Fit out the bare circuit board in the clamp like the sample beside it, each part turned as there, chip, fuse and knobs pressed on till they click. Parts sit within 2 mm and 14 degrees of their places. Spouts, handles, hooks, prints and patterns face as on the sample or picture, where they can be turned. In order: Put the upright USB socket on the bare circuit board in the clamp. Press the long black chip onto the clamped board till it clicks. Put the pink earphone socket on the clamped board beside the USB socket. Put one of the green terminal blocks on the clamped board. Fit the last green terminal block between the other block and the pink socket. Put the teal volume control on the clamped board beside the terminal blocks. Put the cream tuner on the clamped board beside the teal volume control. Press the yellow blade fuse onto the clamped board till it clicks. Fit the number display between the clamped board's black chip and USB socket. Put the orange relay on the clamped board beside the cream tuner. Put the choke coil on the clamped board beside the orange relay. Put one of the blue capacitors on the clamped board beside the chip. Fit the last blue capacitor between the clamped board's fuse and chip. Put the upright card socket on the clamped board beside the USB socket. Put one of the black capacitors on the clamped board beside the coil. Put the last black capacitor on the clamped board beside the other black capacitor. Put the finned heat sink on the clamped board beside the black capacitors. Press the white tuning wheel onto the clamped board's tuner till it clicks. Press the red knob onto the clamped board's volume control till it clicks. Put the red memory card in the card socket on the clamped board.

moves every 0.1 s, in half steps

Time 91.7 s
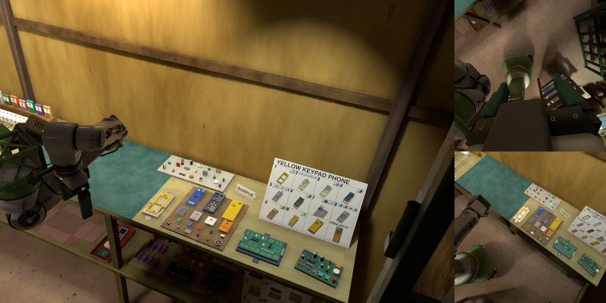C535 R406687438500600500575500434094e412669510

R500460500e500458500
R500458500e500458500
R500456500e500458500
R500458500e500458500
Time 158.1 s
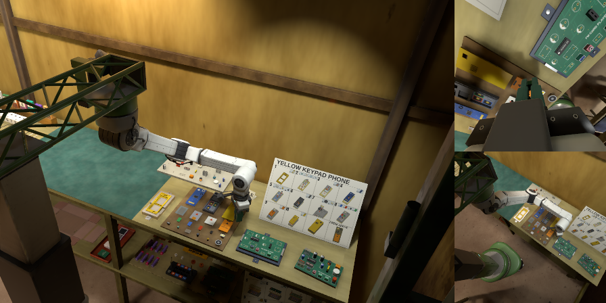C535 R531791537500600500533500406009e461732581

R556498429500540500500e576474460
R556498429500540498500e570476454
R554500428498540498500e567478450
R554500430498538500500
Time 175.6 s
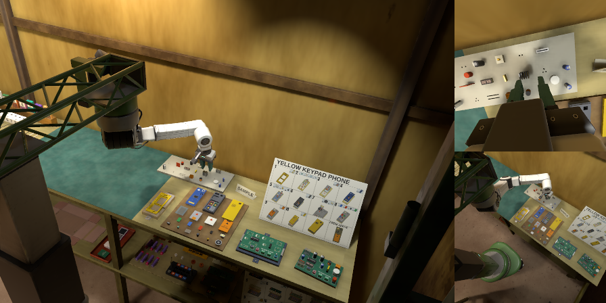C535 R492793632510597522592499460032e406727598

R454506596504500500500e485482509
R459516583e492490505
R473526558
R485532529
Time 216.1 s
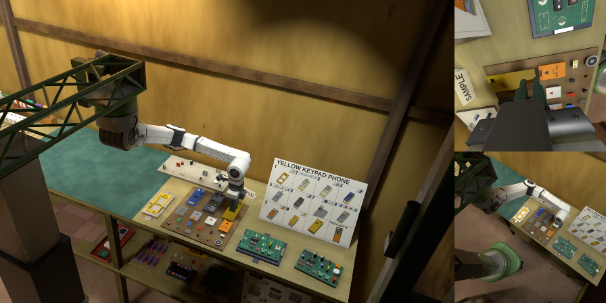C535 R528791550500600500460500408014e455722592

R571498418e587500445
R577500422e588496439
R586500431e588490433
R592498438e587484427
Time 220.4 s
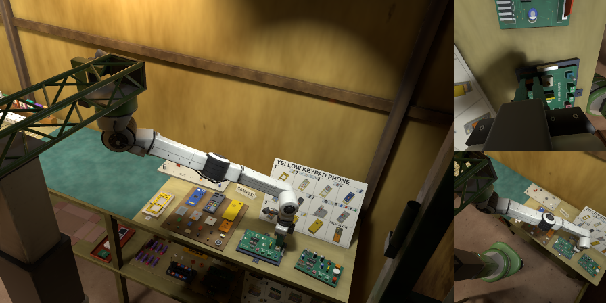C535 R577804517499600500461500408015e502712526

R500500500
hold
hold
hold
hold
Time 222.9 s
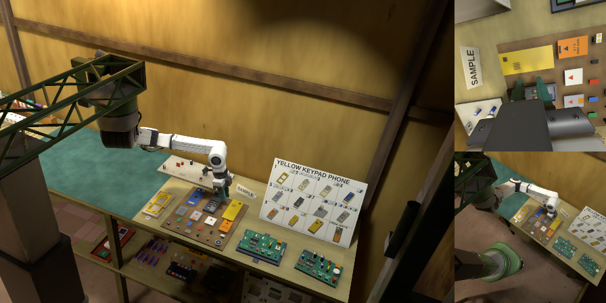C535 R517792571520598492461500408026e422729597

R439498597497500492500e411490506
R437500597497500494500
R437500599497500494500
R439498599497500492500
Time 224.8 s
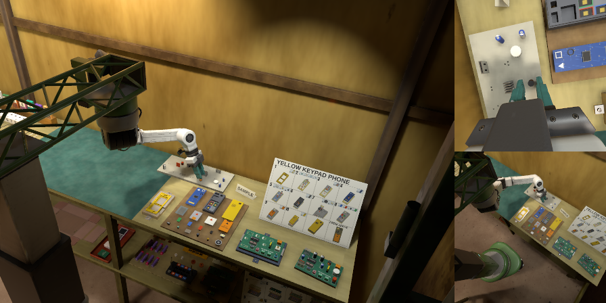C535 R486800621535593486461500408026e393729594

R502520498
R502524498
R500520500
R500516500
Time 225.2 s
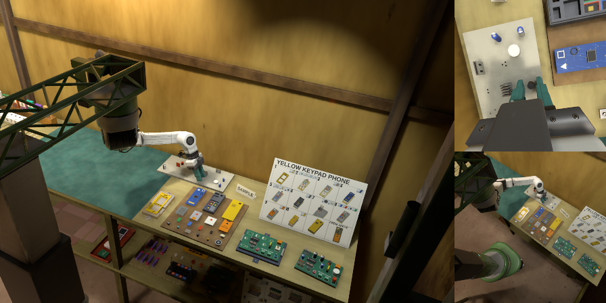C535 R486804620534593485461500408026e394731593

R500510500
hold
hold
R500498500500500500484
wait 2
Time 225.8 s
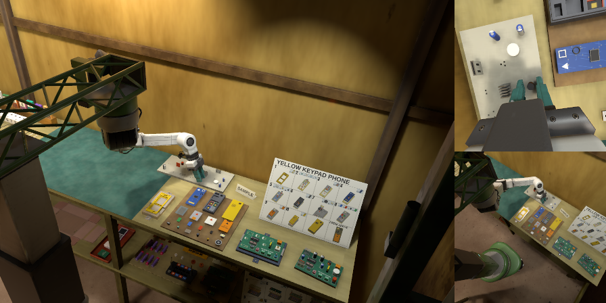C535 R486805620534593485461500408026e395731592

hold
hold
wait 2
R500500500500500500496
hold
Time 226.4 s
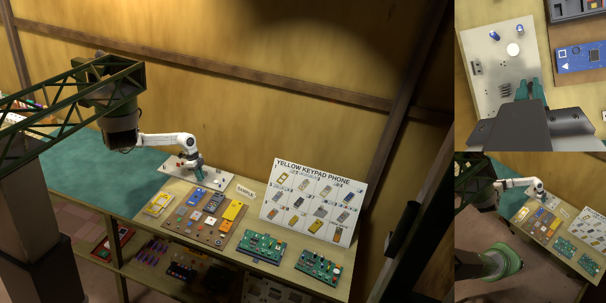C535 R486805621535593485461500408012e395731592

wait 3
R500492500
R500488500
R500486500
hold
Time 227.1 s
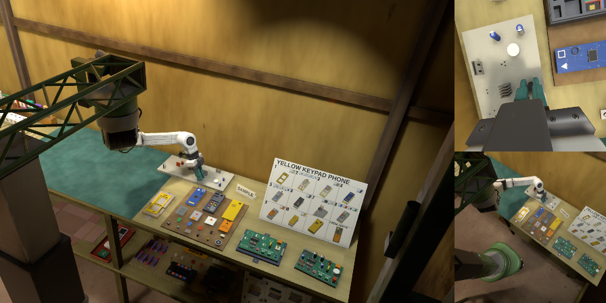C535 R486804621534593485461500408012e394731593

hold
R498494500
hold
R500496500500500500490
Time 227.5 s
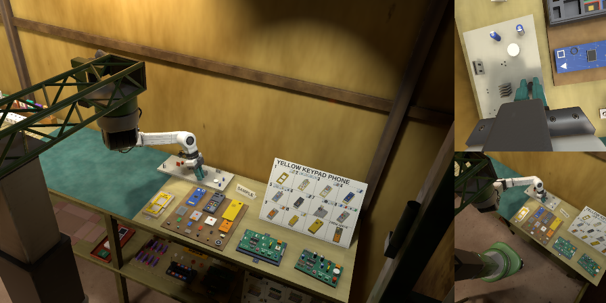C535 R486804621534593485461500408012e394731593

R500498500510500499500
R500498500522500496500e474496494
R498496498531500495500
R498496498533500495500
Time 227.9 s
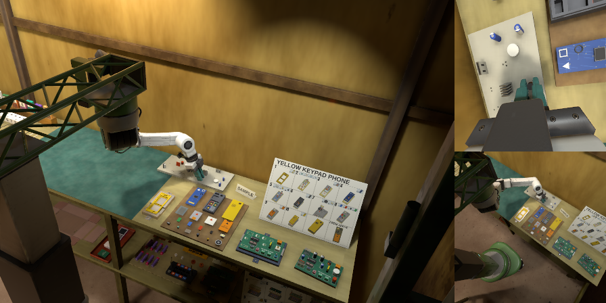C535 R486804620536593501461516410012e390730591

R498496496533500495500
R500496496533500495500
R500498498535500493500
R500498498533500493500
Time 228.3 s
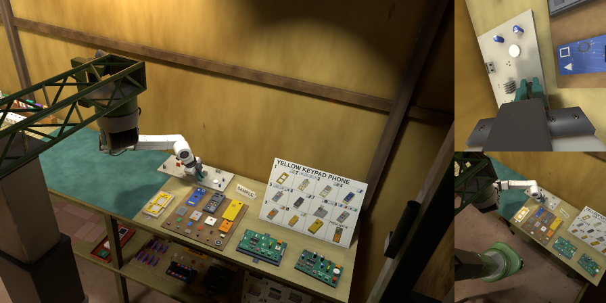C535 R486804620540589523462539416012e385732588

R498498498522500496500
R500500498510500499500
hold
hold
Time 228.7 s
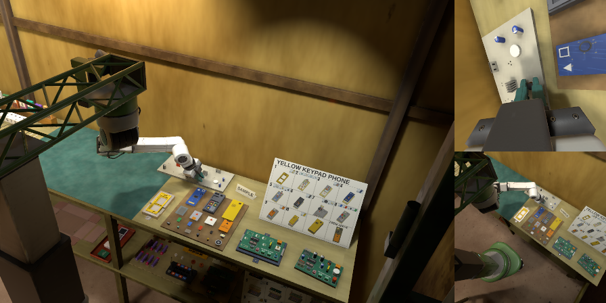C535 R486804620541586530463546419012e383734585

R500478496
R505454490496502502500
R521438470492504501500
R539438443490506501500
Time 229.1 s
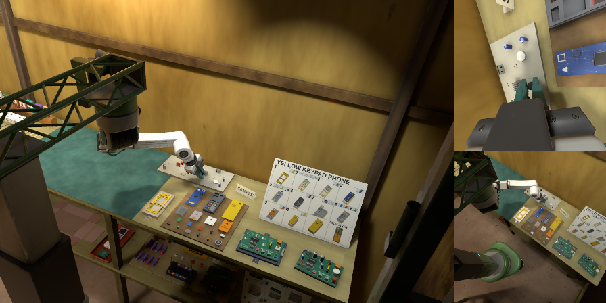C535 R489794615541587525461542418012e383731588

R553456418488508501500e538496521
R560480405488508503500
R565496399488508503500
R567500399488508501500
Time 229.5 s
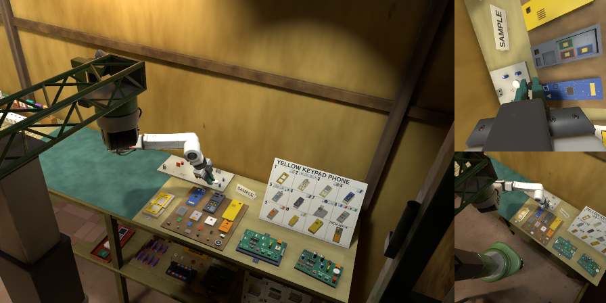C535 R502790596541590515455534417012e393733591

R567500399490508501500
R567500397490506503500
R565500397488506503500
R565500399488508503500
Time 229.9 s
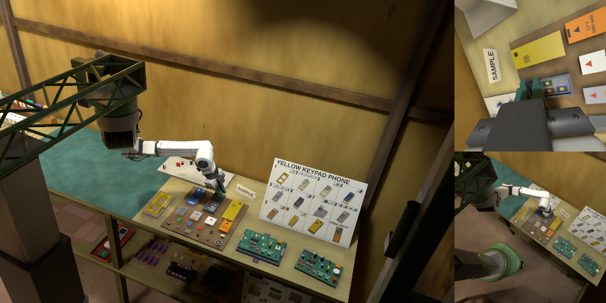C535 R515790574539592506451527417012e409738589

R565500401488508501500
R565500399490508501500
R565500399490506503500
R567500399490506503500
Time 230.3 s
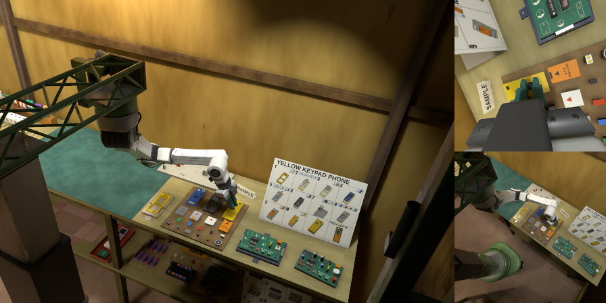C535 R529791553537593497446519418012e427743585

R571500404488508503500e593502472
R576498408488508503500e597494472
R585498419490508503500e601486469
R593498426490508501500e603482465
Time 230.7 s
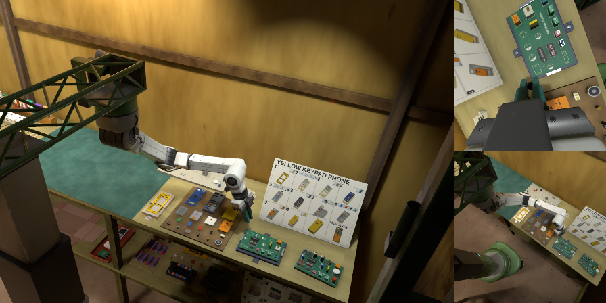C535 R546791535534593487441511420012e448742578

R598500434488506501500e604474461
R600502440488506503500
R591516450490506503500
R578532459492506501500
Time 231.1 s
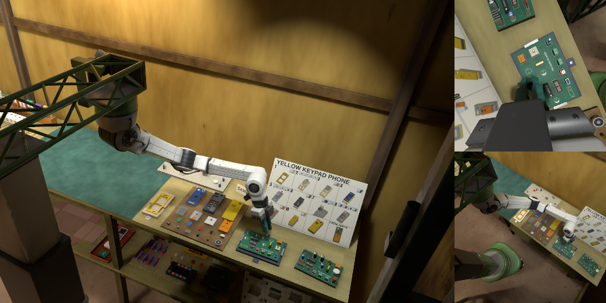C535 R565793522530593478437502423012e469736569

R548542476494504499500
R521542492496502500500
R504530502
R500516504
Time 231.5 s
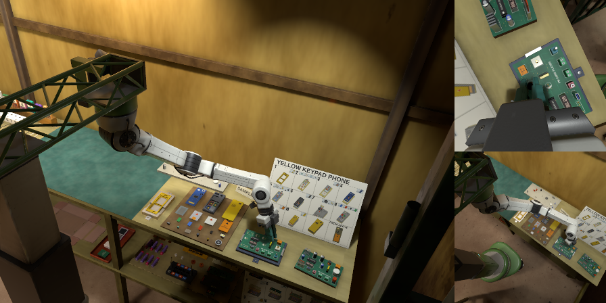C535 R569801520530592475436500424012e475736562

hold
R500502502
hold
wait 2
R500502500
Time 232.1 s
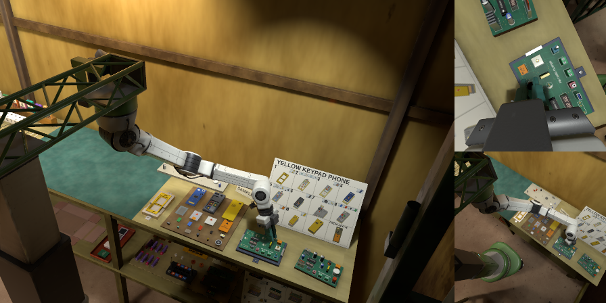C535 R569801520530592475436500423012e474736562

R500504500
R500508500
R500510500
hold
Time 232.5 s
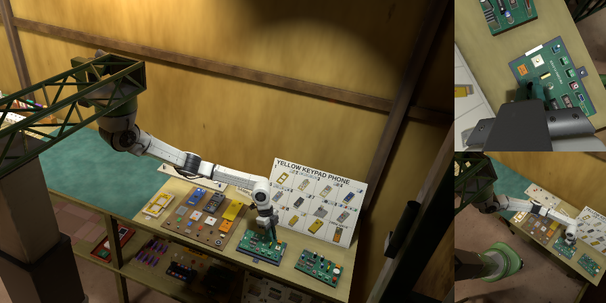C535 R569803520530592475436500423012e474736561

hold
hold
R500500500500500500510
R500500500500500500504
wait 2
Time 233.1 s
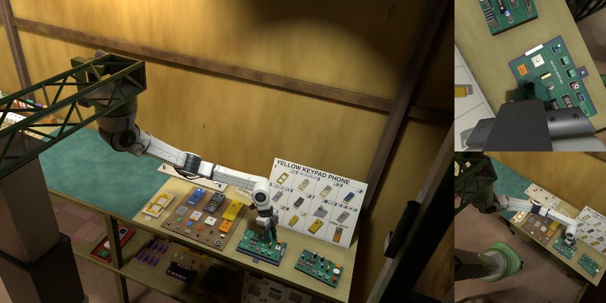C535 R569803520530592475436500423022e474736561

hold
hold
hold
hold
R500478500
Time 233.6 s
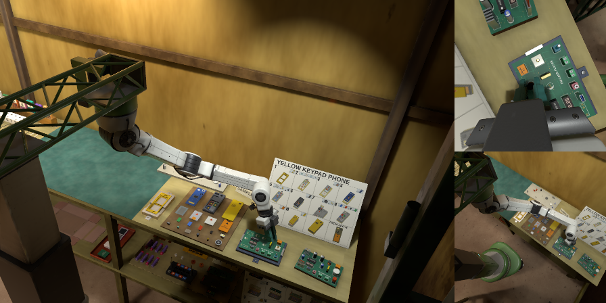C535 R569803520530592475436500423016e474736561

R496456504502496500508
R479446516502482502500
R457454530502470504500e460506541
R440470543502462504500e444516543
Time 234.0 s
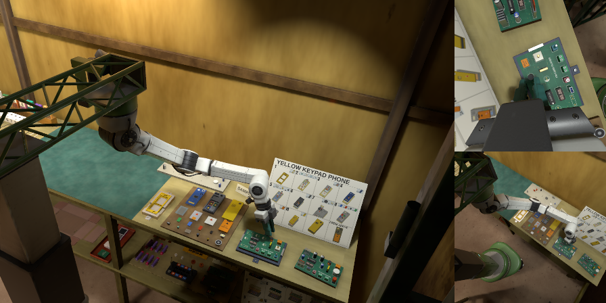C535 R567795522531593479442501418016e470736567

R430486548502460504500
R425498550501460506500
R425500550501460506500
R425502554501460506500
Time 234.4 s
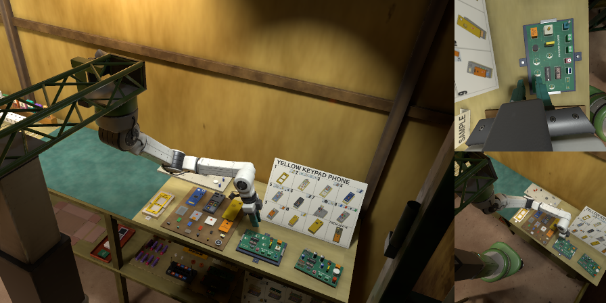C535 R550792534533594490471500404024e455743573

R427502556501462506500
R432502562501462506500e435520508
R440502569501460506500e443514509
R451502576499460508500
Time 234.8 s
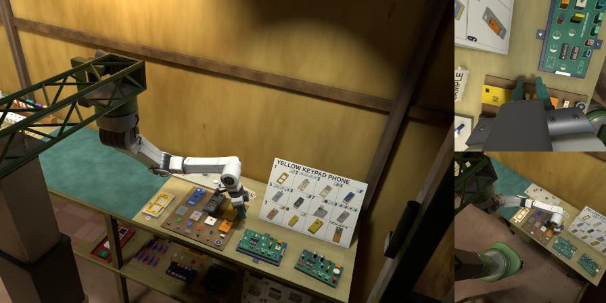C535 R536792547531595500499501400024e440748574

R461502581499460508500
R470500588499460506500
R476500588499460506500
R478500588497460506500
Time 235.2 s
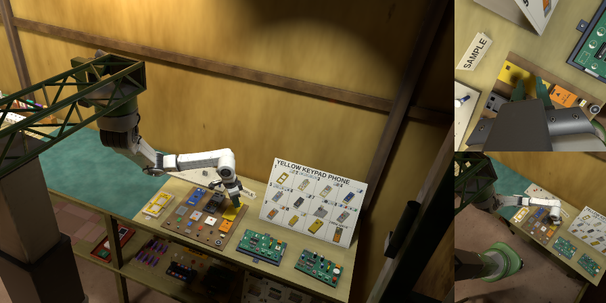C535 R530792563526596507525500403024e434749576

R480500589497462506500
R478500588498462504500
R480500589500460504500e493490515
R478500588498460504500e496486518
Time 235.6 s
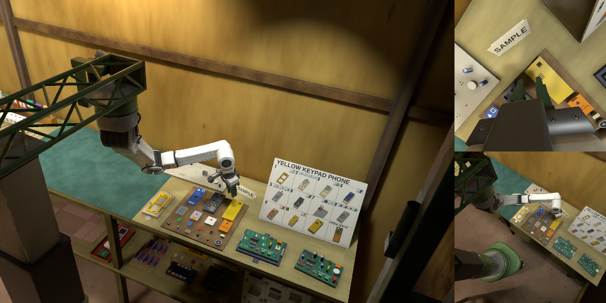C535 R525793583519597512554500416024e431748578

R478498586498460504500
R478498586498460504500
R481500585498462504500
R480500587496462504500
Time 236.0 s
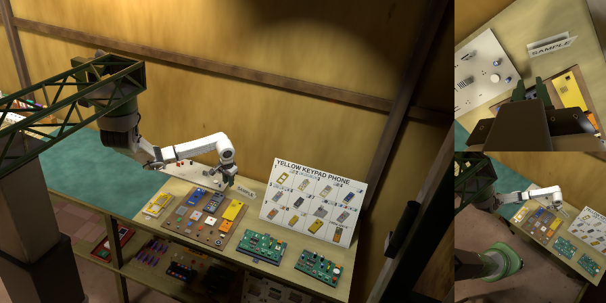C535 R521793602513598515576500435024e432745581

R480500587496460504500
R481506585496460502500
R481516577496464502500
R485526555498470502500
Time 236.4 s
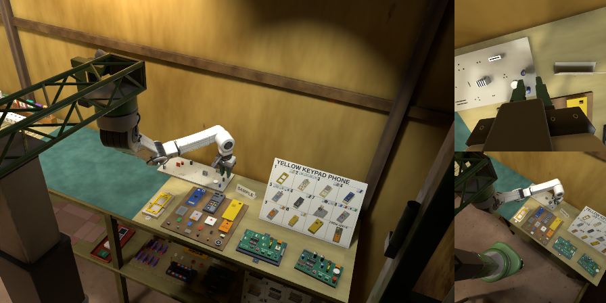C535 R517794619507599514591500459024e434741585

R491532531500478502500
R497526512500488500500
R498514504
hold
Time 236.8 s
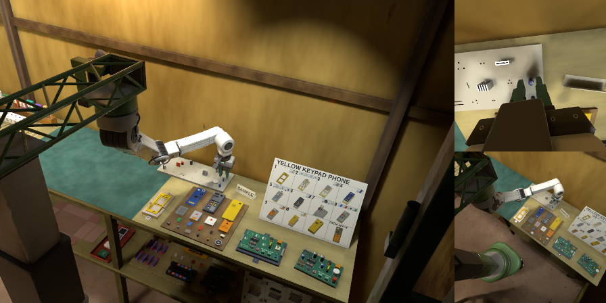C535 R516799624505599513595500469024e436741584

hold
hold
R500514498500498500500
R500526498500494500500e504502498
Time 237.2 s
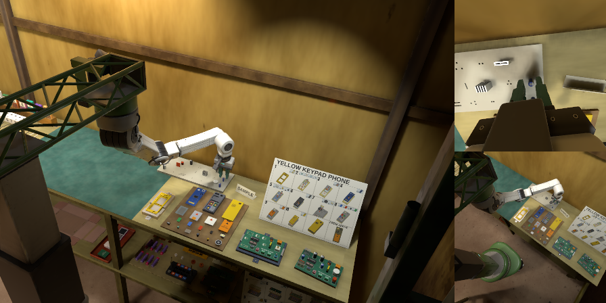C535 R516802623505599513595500470024e436741584

R500524498
R500512500500498500500
hold
hold
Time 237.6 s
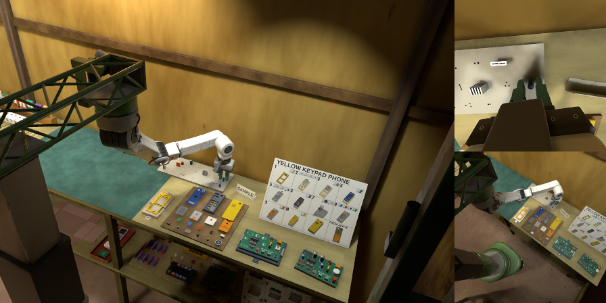C535 R516804623504599513596500471024e436741584

R500500500500500500485
hold
hold
hold
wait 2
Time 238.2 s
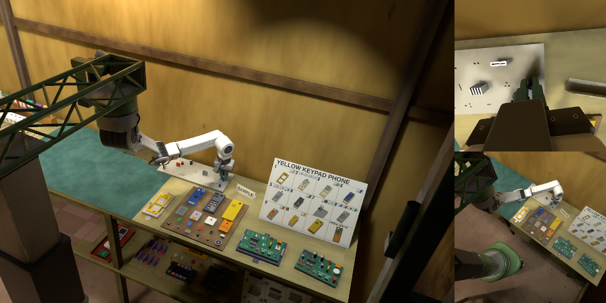C535 R516804623504599513596500471012e436741584

R500498500500500500497
hold
R500498500500500500497
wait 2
R500494500
R500488500
R500488500
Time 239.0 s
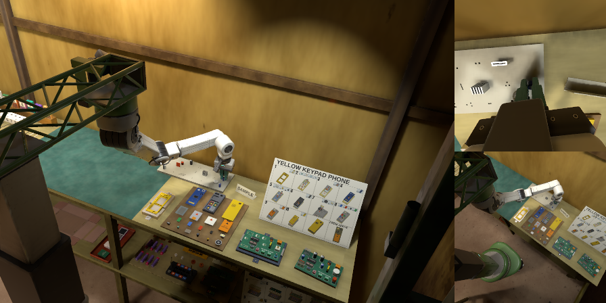C535 R516803623504599513596500471011e436741584

hold
hold
hold
R500484498500510500500
